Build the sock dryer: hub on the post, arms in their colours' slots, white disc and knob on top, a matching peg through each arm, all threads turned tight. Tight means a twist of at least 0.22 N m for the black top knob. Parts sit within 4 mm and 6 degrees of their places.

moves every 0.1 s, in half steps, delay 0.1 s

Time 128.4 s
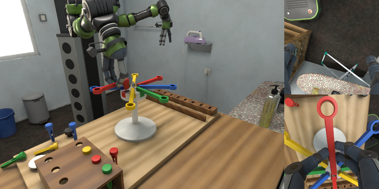C524 R476548394495600505430493571006t500488645i512512646m488511646e426506478 L541543590500600500551500586126t500575645i512426647m488426647e447504574

R498502500
R500508498500498500500
R500512498
R498514499
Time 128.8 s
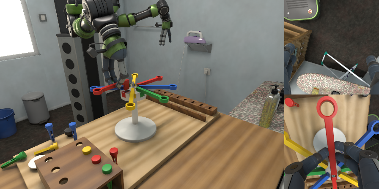C524 R476548394495600505430493571006t500488645i512511646m488511646e426506478 L541543590500600500551500586126t500575645i512426647m488426647e447504574

R498514500
R499514502
R499514502
R499514502499500502500
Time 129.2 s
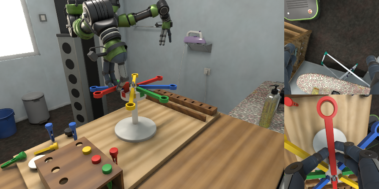C524 R476551393495600505429493570006t500488645i512511646m488511646e426506478 L541543590500600500551500586126t500575645i512426647m488426647e447504574

R499514502
R500514502497500503500
R500514502
R500514502497500503500
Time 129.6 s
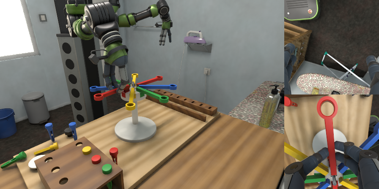C524 R476553394494600504430493571006t500488645i512511646m488511646e425506479 L541543590500600500551500586126t500575645i512426647m488426647e447504574

R499514502
hold
hold
hold
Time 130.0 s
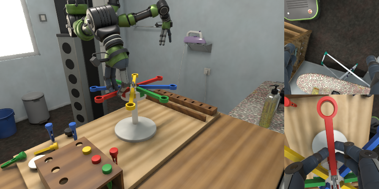C524 R476555394493600503430493571006t500488645i512511646m488511646e425506479 L541543590500600500551500586126t500575645i512426647m488426647e447504574

hold
R499498502t500512495i500489495m500489495
Rt500503499i500497499m500497499
R499496502t500499500i500501500m500501500
R498496500t500498500i500502500m500502500
R498494500t500497500i500503500m500503500
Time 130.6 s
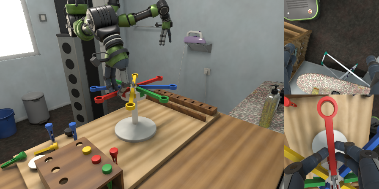C524 R476555394493600503430493571009t500487645i512513647m488512646e425506479 L541543590500600500551500586126t500575645i512426647m488426647e447504574

R498494500t500495500i500505500m500505500
R498490500
R498486500
R498478500t500498500
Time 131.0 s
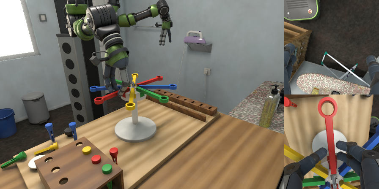C524 R476555394493600503430493571018t500482645i512517647m488517647e425506479 L541543590500600500551500586126t500575645i512426647m488426647e447504574

R498474500
R499478502
hold
hold
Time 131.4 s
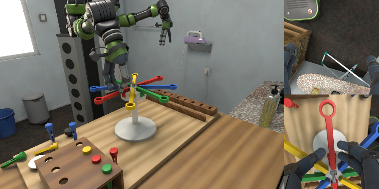C524 R476551394493600503430493571021t500480645i512518647m488518647e425506479 L541543590500600500551500586126t500575645i512426647m488426647e447504574

hold
R498498500
hold
R493478498t500492500i500509500m500509500
R486444493500496500500t500483500i500517500m500517500
R457432478500486498500t500479500i500521500m500522500
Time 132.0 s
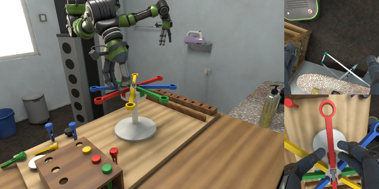C524 R476550394493600503430493571024t500479645i512520647m488520647e425506479 L541543590500600500551500586126t500575645i512426647m488426647e447504574

R414450456501470496500m500516500
R376494435501456496500
R357538425500450494500
R352570422500448494500
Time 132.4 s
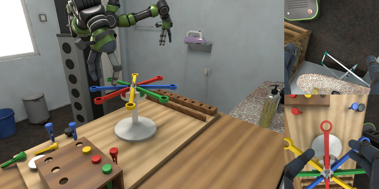C524 R465542388494600503421493561064t500459645i512540647m488540647e427506476 L541543590500600500551500586126t500575645i512426647m488426647e447504574

R354588424499448494500i500501500
R357596425499450494500
R362598428497452495500
R372602434497454497500
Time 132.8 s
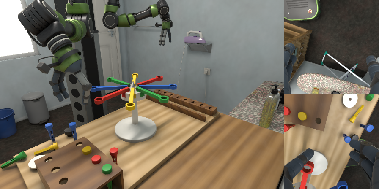C524 R442555376497600502407496536066t500458645i512541647m488541647e429506467 L541543590500600500551500586126t500575645i512426647m488426647e447504574

R381606440497458497500
R398612450498464499500
R417618459498470499500
R439618472498478499500
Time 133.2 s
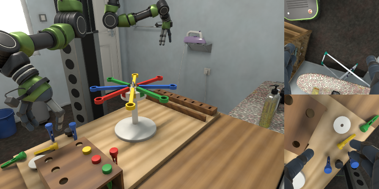C524 R423572365499600501401499513066t500458645i512541647m488541647e424504450 L541543590500600500551500586126t500575645i512426647m488426647e447504574

R461612483500486500500
R480588493500492500500
R491554498
hold
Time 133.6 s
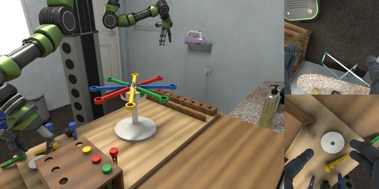C524 R415590360500600501400500503066t500458645i512541647m488541647e419499436 L541543590500600500551500586126t500575645i512426647m488426647e447504574

hold
hold
hold
hold
